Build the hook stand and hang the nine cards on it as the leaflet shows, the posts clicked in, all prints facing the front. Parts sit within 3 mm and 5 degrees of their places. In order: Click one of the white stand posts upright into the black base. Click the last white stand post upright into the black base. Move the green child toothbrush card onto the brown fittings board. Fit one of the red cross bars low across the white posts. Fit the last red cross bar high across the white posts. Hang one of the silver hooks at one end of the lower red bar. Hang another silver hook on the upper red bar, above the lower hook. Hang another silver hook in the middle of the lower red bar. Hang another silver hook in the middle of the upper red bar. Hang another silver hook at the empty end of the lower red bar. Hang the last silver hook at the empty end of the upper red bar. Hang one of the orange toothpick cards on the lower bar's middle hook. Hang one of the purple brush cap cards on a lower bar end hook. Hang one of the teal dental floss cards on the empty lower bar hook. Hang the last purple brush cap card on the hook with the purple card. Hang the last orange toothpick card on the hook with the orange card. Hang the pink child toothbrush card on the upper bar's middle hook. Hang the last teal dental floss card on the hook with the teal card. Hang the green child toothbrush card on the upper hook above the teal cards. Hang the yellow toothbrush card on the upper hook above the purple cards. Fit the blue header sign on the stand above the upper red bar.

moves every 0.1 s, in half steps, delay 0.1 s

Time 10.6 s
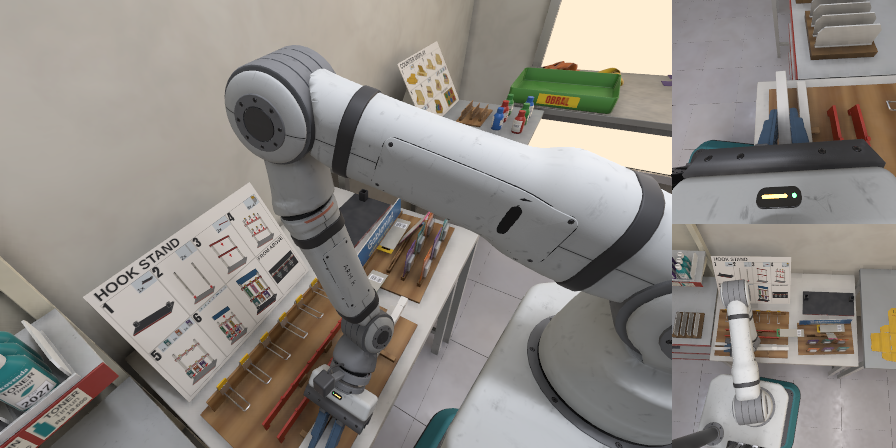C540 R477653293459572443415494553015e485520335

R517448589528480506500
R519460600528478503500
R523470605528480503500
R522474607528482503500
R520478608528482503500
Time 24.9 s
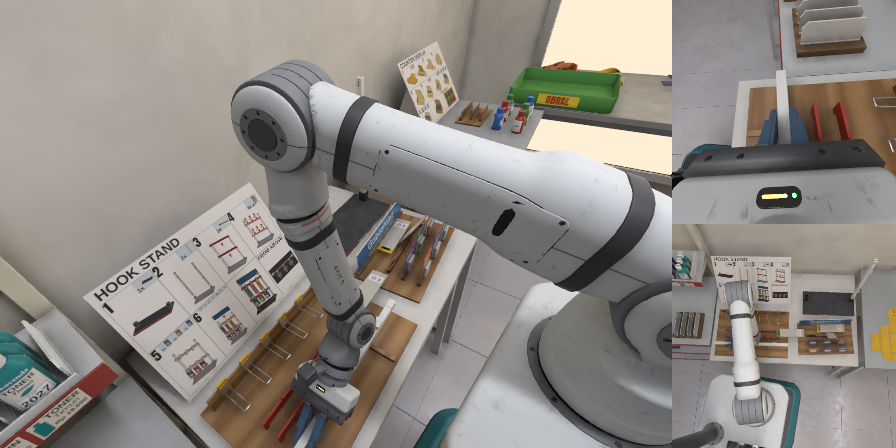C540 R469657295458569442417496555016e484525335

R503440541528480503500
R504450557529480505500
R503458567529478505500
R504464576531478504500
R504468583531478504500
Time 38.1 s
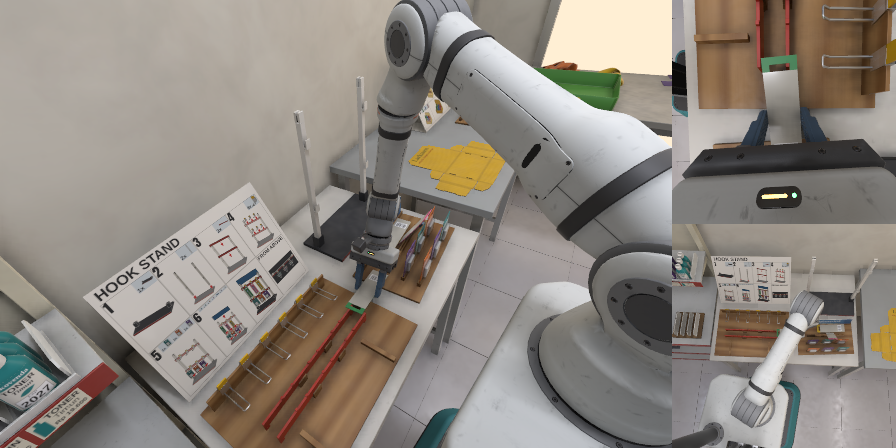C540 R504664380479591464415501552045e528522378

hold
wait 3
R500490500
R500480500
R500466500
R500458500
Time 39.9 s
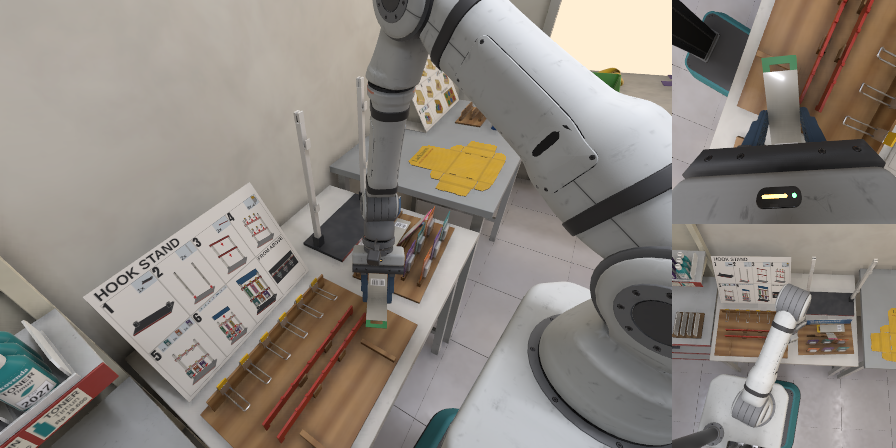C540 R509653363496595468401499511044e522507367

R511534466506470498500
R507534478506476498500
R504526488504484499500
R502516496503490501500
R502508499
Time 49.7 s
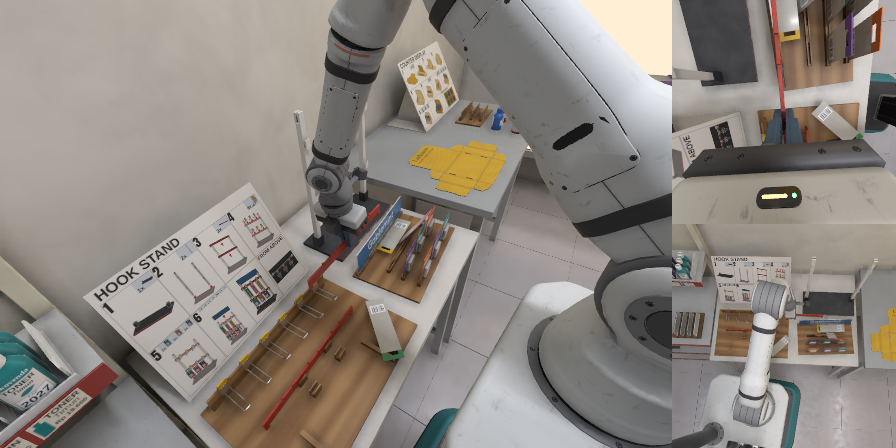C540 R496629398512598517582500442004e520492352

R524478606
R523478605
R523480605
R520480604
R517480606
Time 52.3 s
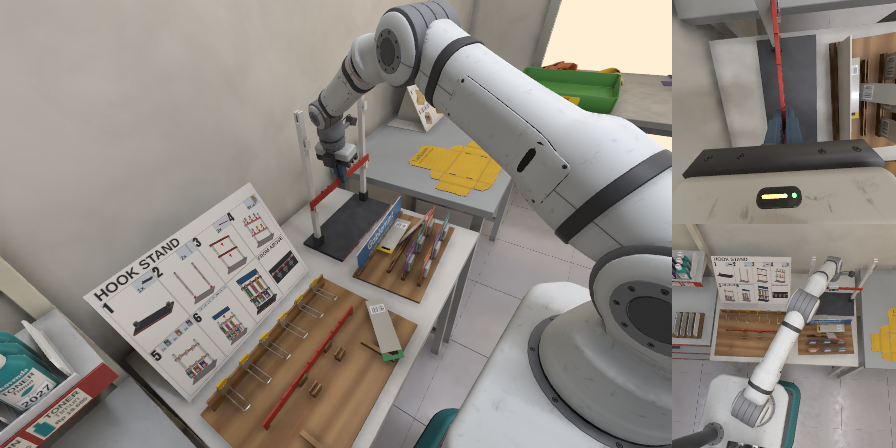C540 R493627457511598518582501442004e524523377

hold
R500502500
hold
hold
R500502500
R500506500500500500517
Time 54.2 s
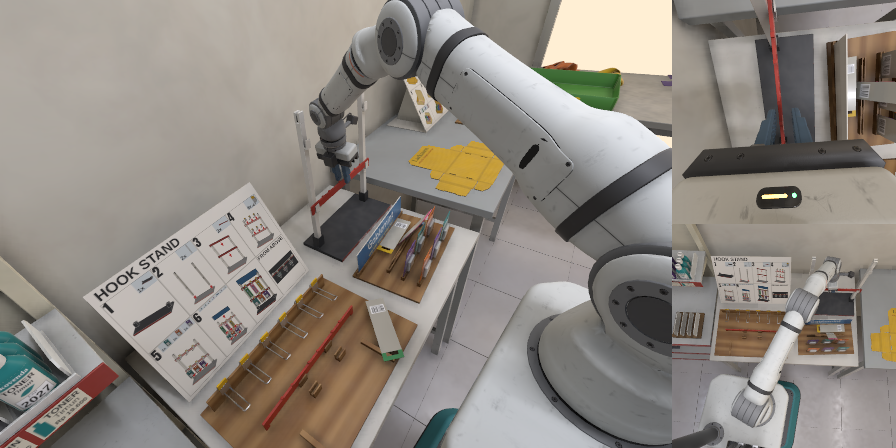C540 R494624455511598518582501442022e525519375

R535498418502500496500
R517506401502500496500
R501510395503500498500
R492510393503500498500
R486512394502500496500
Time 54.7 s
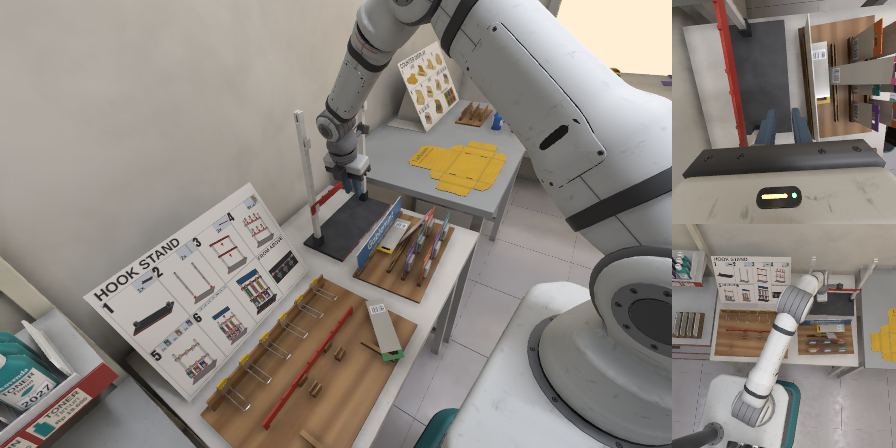C540 R500624432514597521582501442021e526501365

R480514396
R474516398501500497500
R471516397503500498500
R470516398503500498500
R468516399
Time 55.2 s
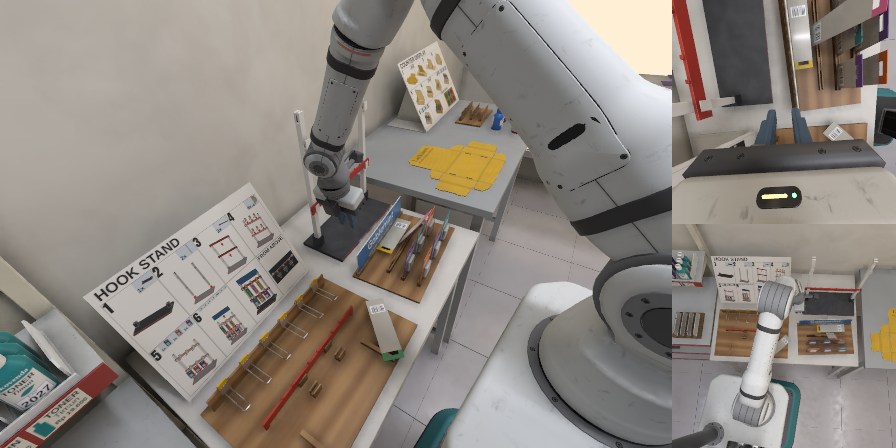C540 R495628404516596524582501442021e518494353

R469518401501500497500
R467518402503500498500
R466520400
R467520402502500499500
R468522406501500497500
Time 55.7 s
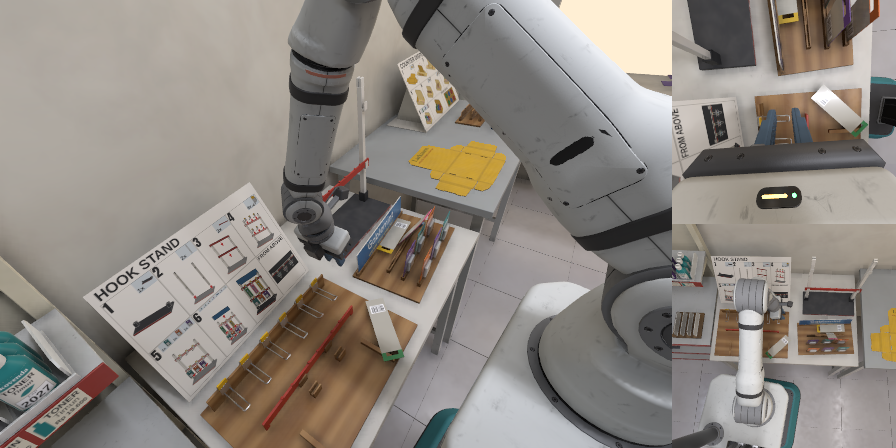C540 R486633377517595526582501443021e506493339

R469526408502500496500
R470530410
R471532411502500499500
R472538416502502499500
R473542422503502498500
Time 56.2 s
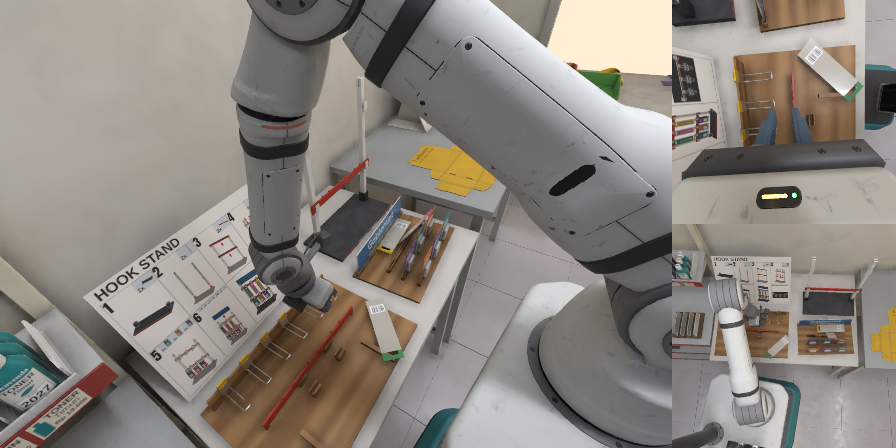C540 R478640352520594528582500443021e494498324

R477550436
R484552450502500499500
R491542472
R497528488
R499514498
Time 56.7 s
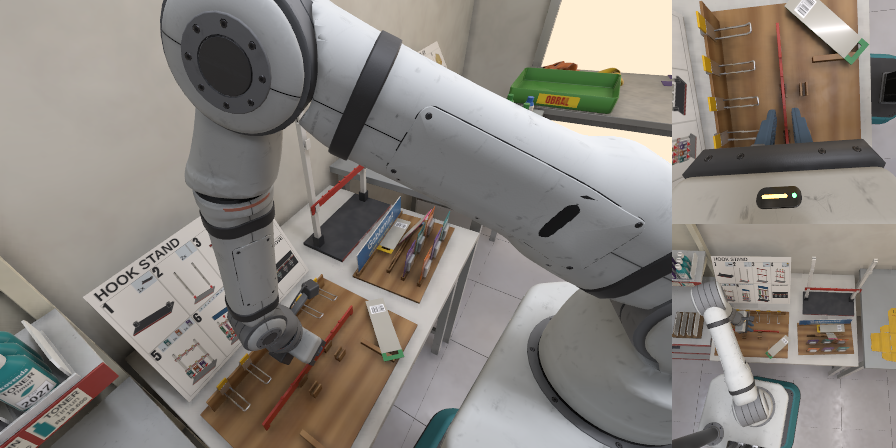C540 R472653336522593531581500442021e483509314

hold
hold
hold
hold
R500508500501498502500
R500520500
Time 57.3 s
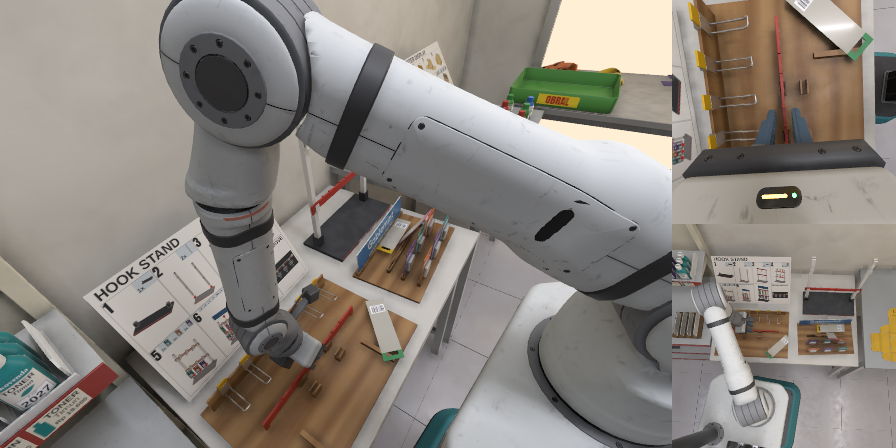C540 R472655336521593530581501442021e482511314

R500534500
R501542502
R501536502
R500524500
R502512499
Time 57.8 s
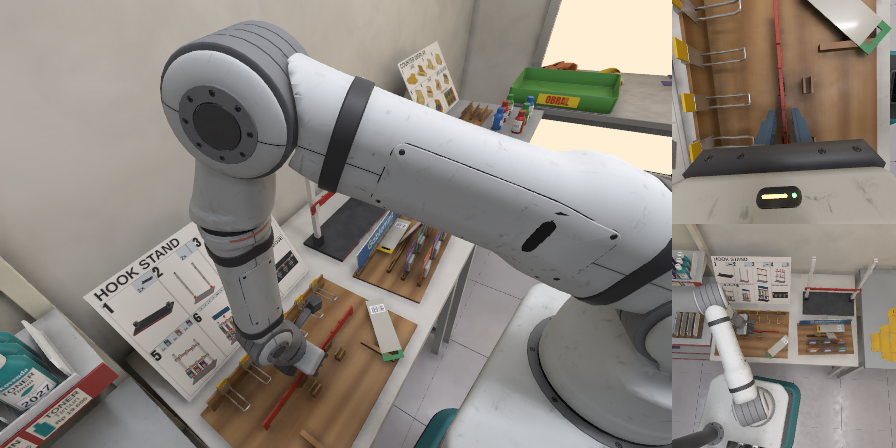C540 R472663337521593531582501442021e479518315

hold
hold
R500498500500500500478
hold
hold
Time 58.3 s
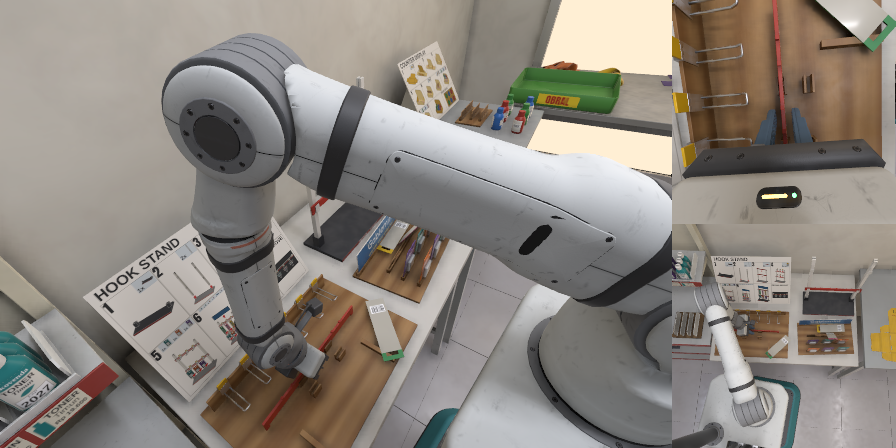C540 R472664336520593531582501442014e478519315

R500500500
hold
hold
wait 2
R500488500
R500474500
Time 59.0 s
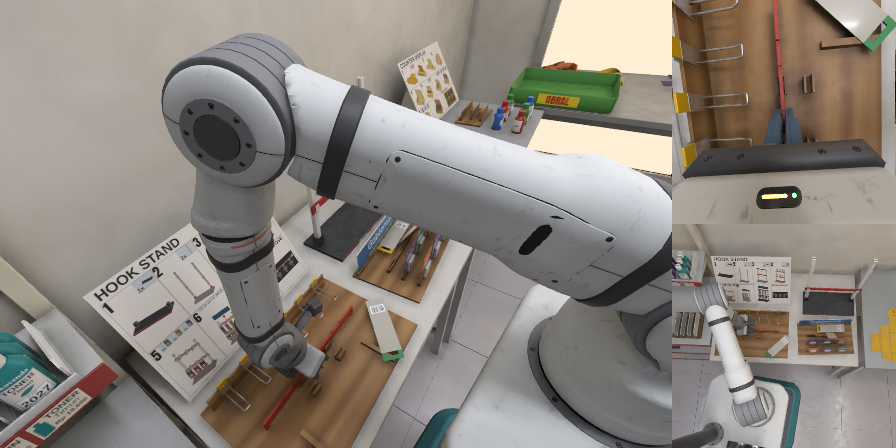C540 R472664336520593531582501442004e478519315

R501450502
R504430509
R511416531
R516414554
R521418570
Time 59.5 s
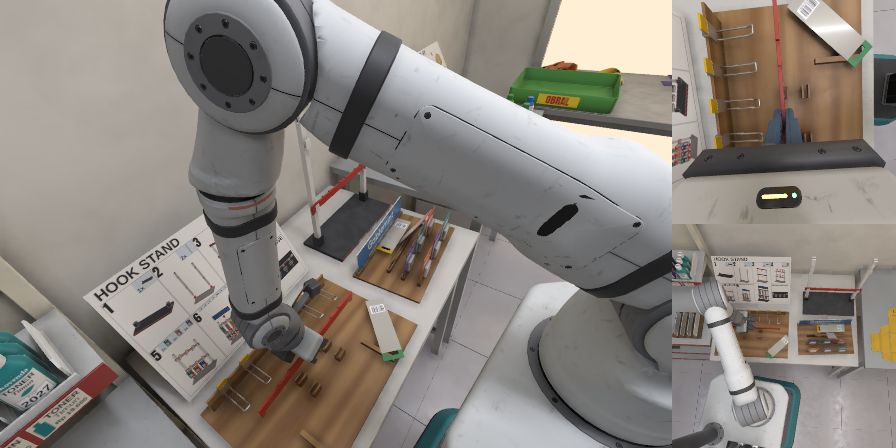C540 R473650339520593531582501443004e485506316

R526422576501500497500
R528426580
R527430582
R528432584
R530434586
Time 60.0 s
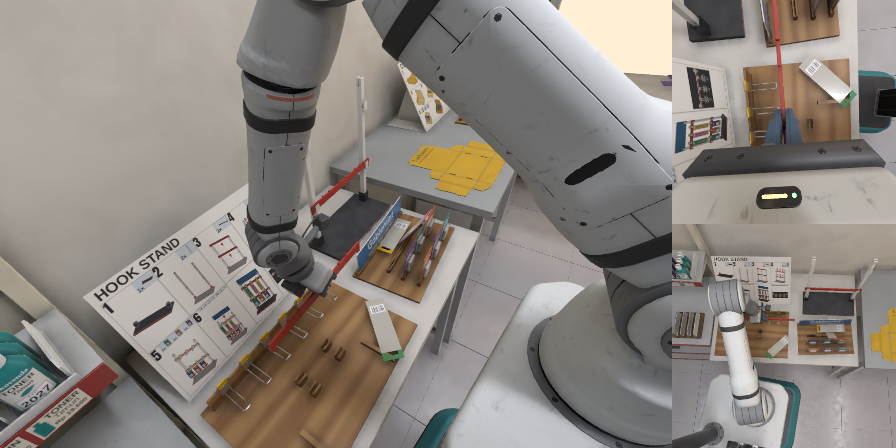C540 R480629360521593531582501443004e501490326

R531436587
R529436589
R529438589
R529438589
R529438589
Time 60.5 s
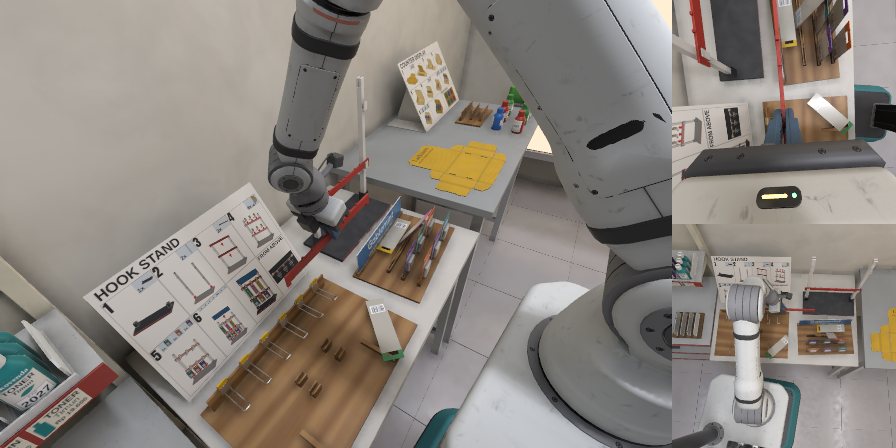C540 R489610386521593531582500443004e519480335

R530440590500500500500
R530440590
R528440591
R527440590
R526442591
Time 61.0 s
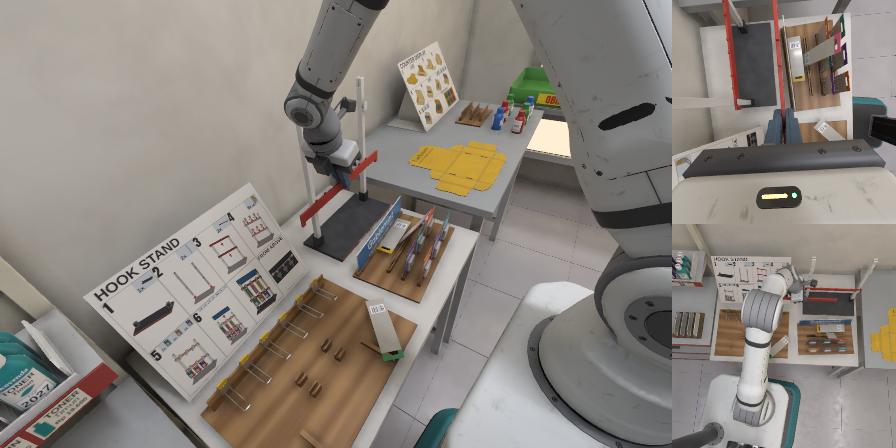C540 R496596408521593530582500443004e528478340

R525442593
R525442593
R521444594
R516444594
R508452593
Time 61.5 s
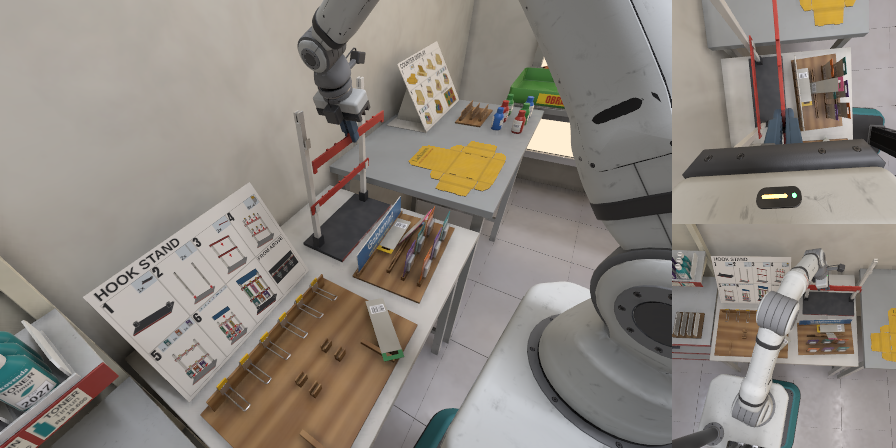C540 R502580433521593530582500443004e534480348

R496462586
R475482569
R461500549
R460508531
R473508517
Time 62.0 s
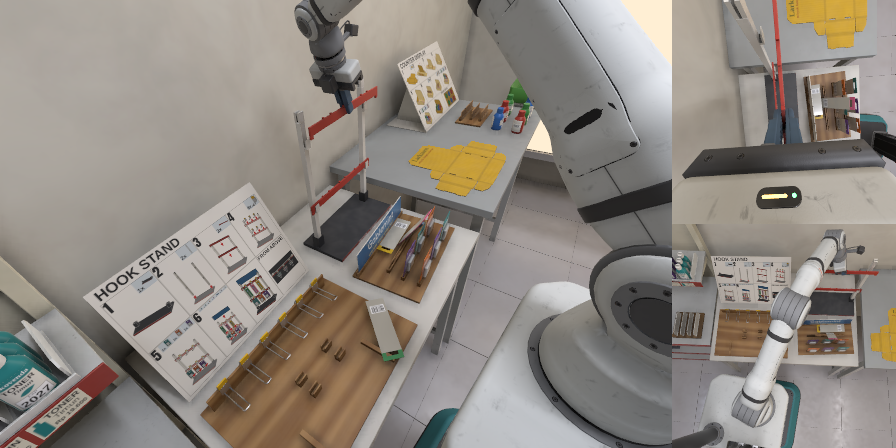C540 R498573454521593530582500443004e531491359

R488504508
hold
hold
hold
R497500502
R493502504500502500500
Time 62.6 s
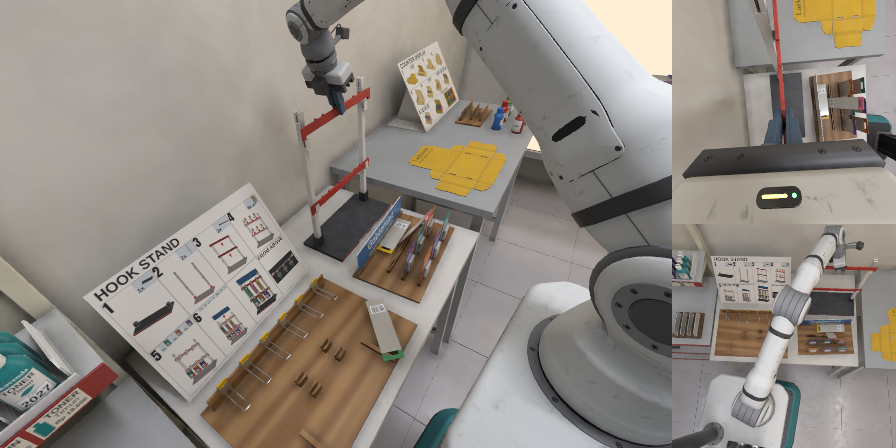C540 R495574456521593531582501443004e529495362

R492504505
R492506505
R495508503501500502500
R498510501
R498516501
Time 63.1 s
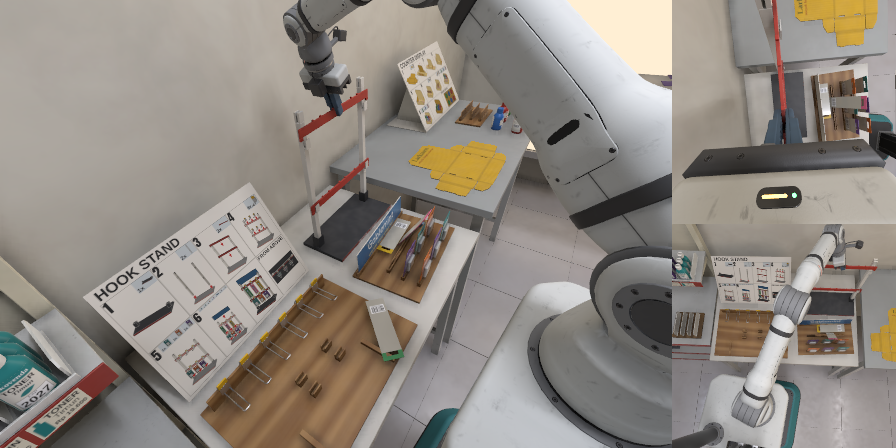C540 R493575457521593531582501442004e527498363

R499520503
R500520500
R500518500
hold
hold
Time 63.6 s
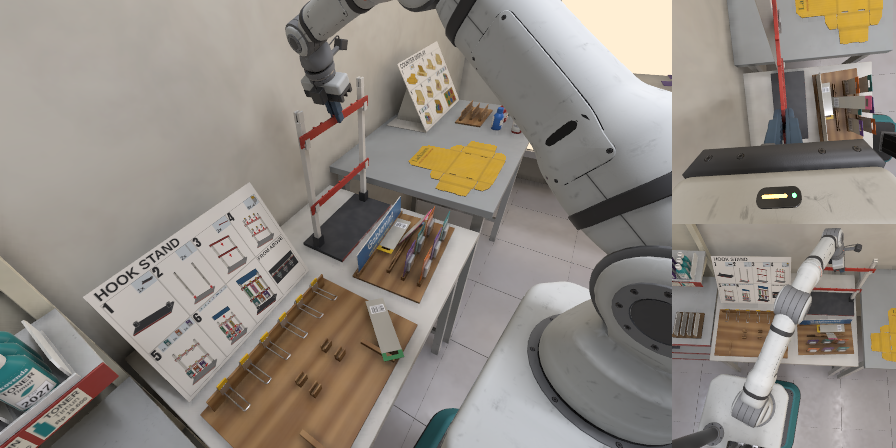C540 R493580458521593531582501442004e527499364

hold
R500504500
R500508500500500500517
hold
hold
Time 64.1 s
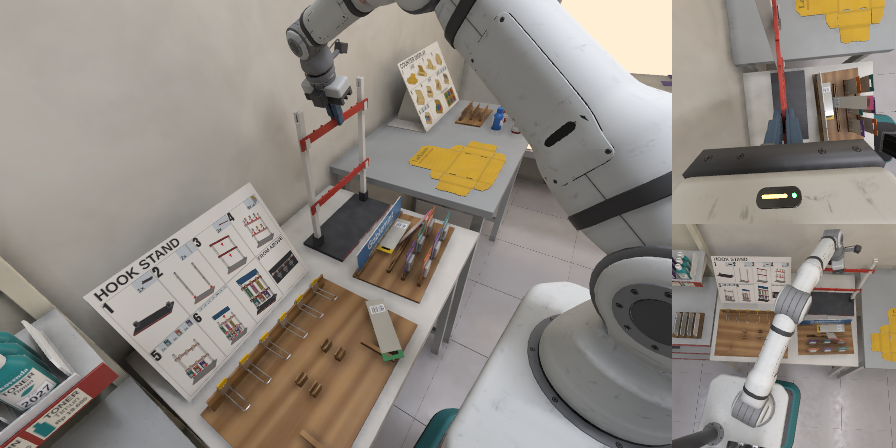C540 R493581458521593531582501442010e527499364

hold
hold
hold
R498490497
R497478492500500500516
R499466484501502502500
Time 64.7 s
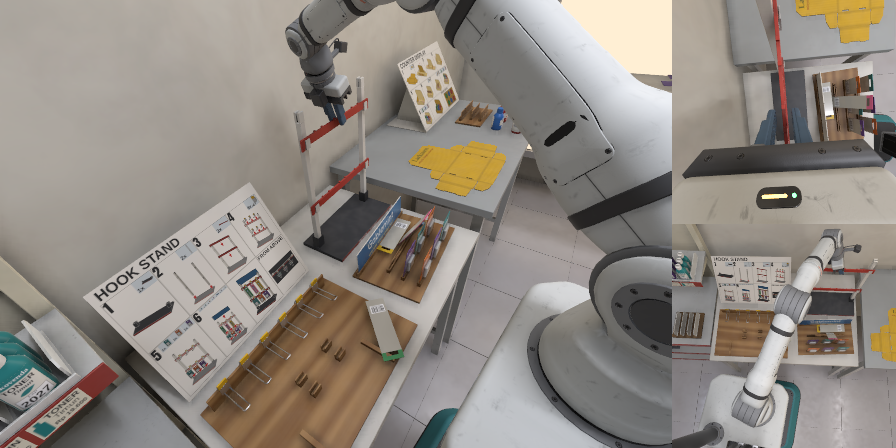C540 R493580457521593531582501442021e527499364

R505464478503506505500
R515474479504508509500
R522490479505510511500
R526502474508514516500
R524508463509516521500
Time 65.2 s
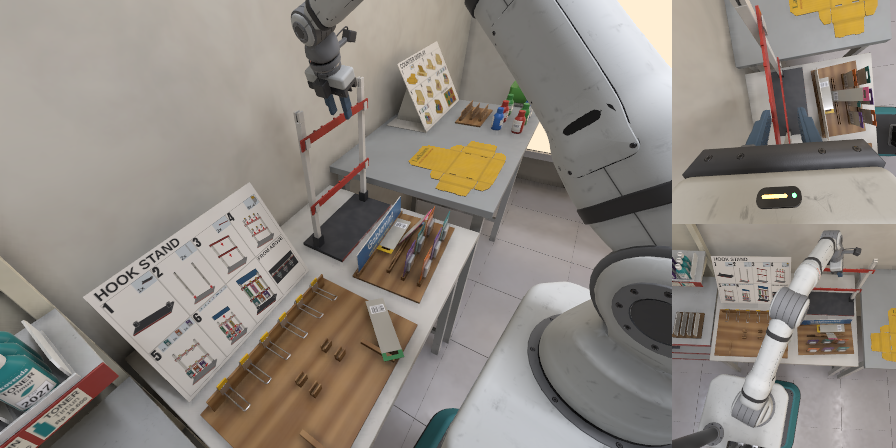C540 R496574452516593533577509437037e531490358

R522516453509518525500
R517524449509520528500
R508532447507522529500
R502536444508522531500
R496540443506520532500
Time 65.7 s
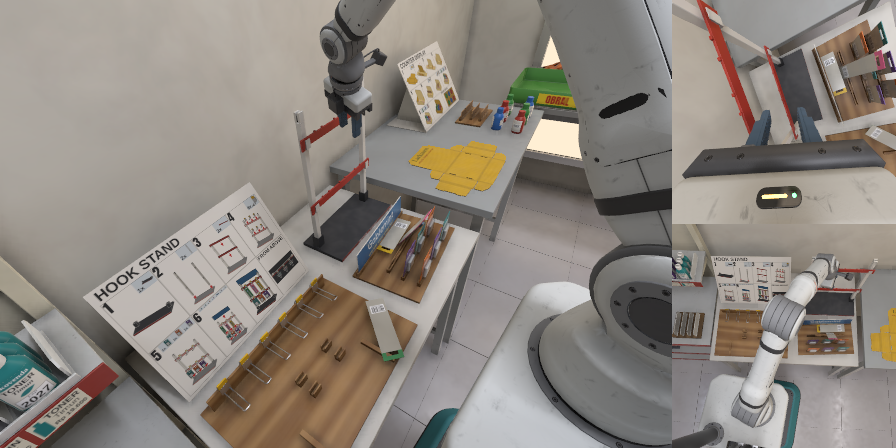C540 R500581439500592539559532426037e538478348

R493542442504520531500
R491548442501520531500
R487550439501520531500
R484552439499520532500
R482552440496520531500
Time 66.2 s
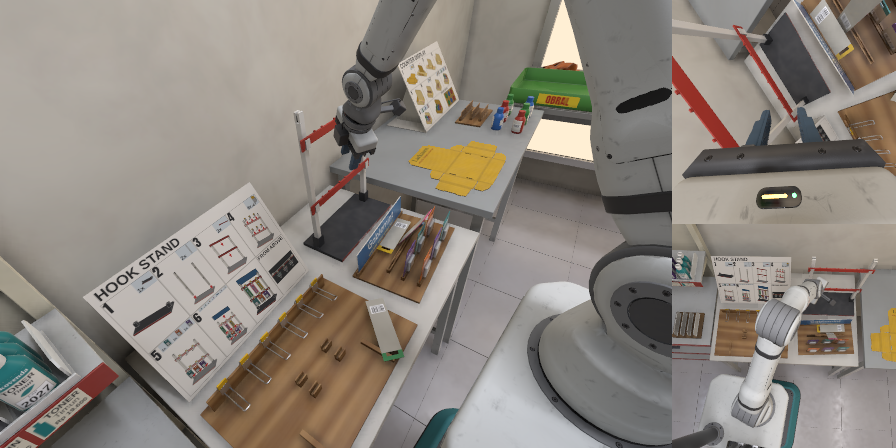C540 R497595421479587544528549417037e540474343

R481554441495520529500
R480556439494518530500
R476558437494518530500
R475560435492520532500
R476560437489520531500
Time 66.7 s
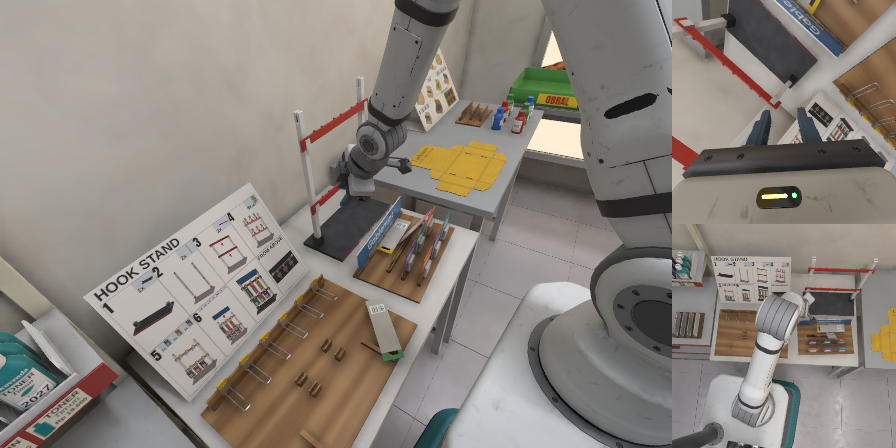C540 R493608407465582545502548412037e537477345

R475560440488518529500
R477558443488518529500
R476558444486518530500
R478560448486518530500
R477560450486518530500
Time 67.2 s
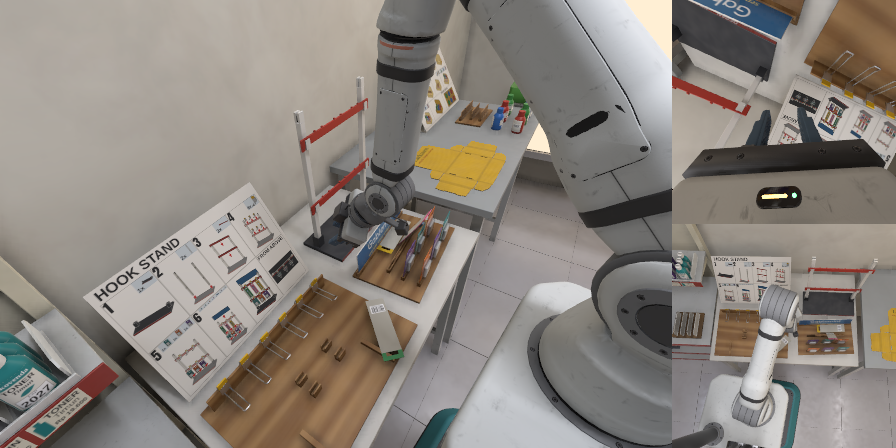C540 R486624391450575543474534410037e526488352

R478558455488518529500
R477558460488518529500
R475558466489518531500
R476556475489518531500
R480548484491514527500
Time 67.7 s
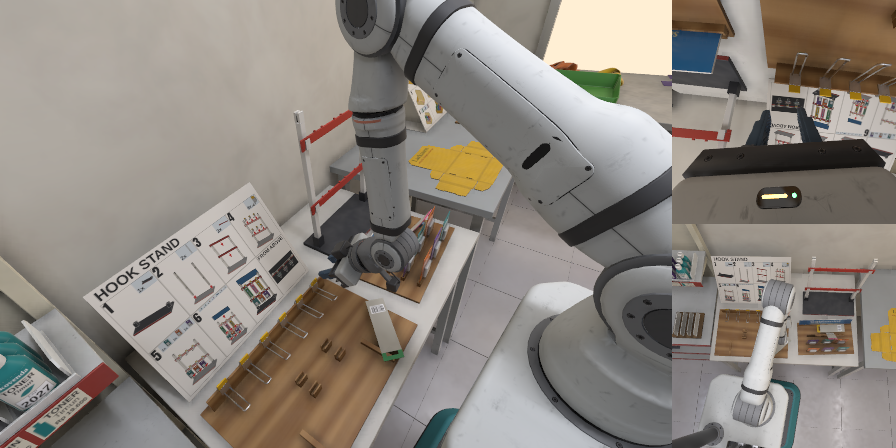C540 R479642380437563545449511414037e510513362

R485540491494512523500
R489528498498510518500
R493516500498506511500
R497506502499502506500
hold
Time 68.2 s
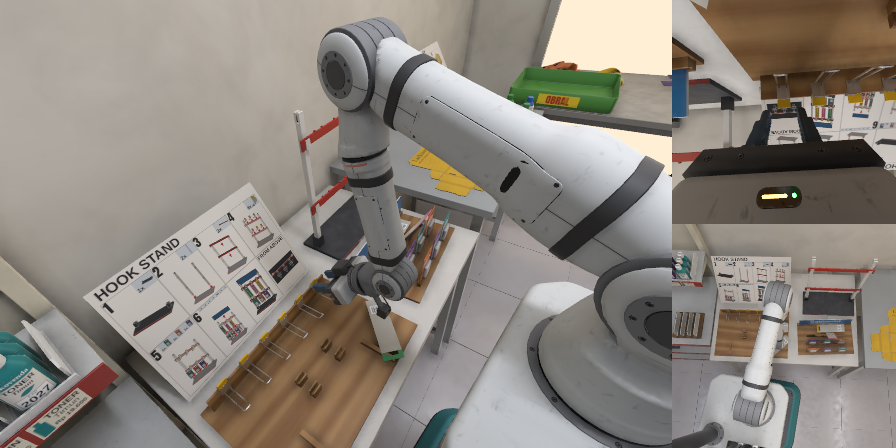C540 R476649379432555548443500418037e505525364

hold
R500500500
hold
R495504503
R488508508
R480516513
R475524516
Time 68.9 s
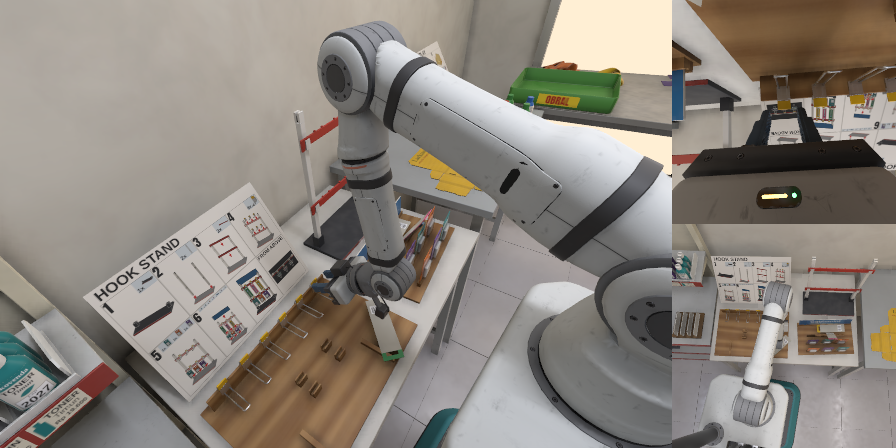C540 R475650380432555548443500418037e505526364

R478522514500502500500
R485514510
R493506504
R498502501
hold
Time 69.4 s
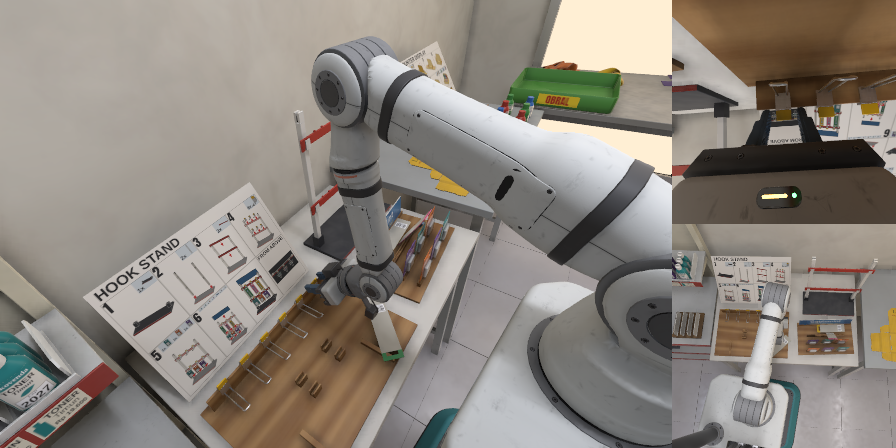C540 R470654383432555549442500419037e502530363

R500500500501500502496
hold
R500500500500500500496
R500498500500500500496
hold
R500500500500500500496
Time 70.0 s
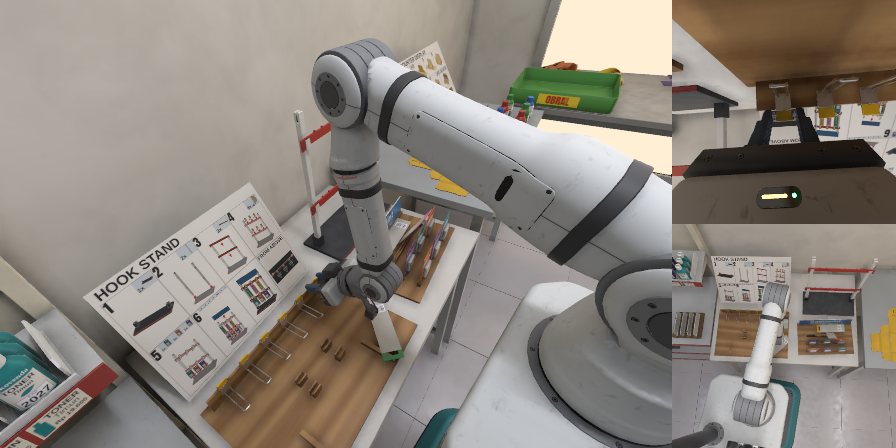C540 R470654383432555549442500419033e502531364

R500500500500500500496
hold
R502500499500500500496
hold
R500500500500500500496
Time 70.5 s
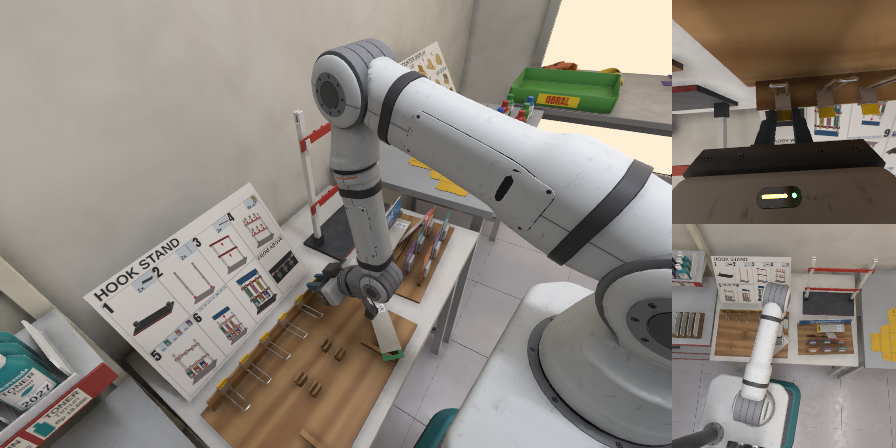C540 R470654383432554549442500419022e502531364

hold
R500500500500500500496
R500500500500500500505
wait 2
R500488500
R502474499
R503456498
R508444502
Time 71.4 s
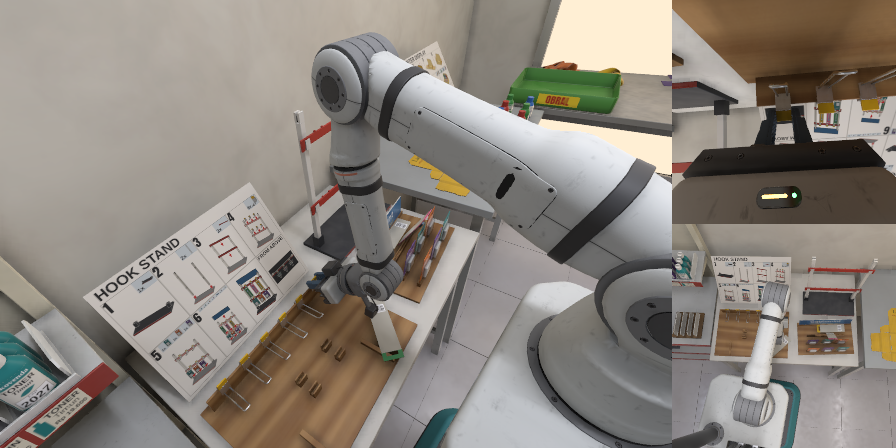C540 R470652383432555549442500419021e503528363

R519436519499500498500
R533436540
R544444564
R550452580
R552458588
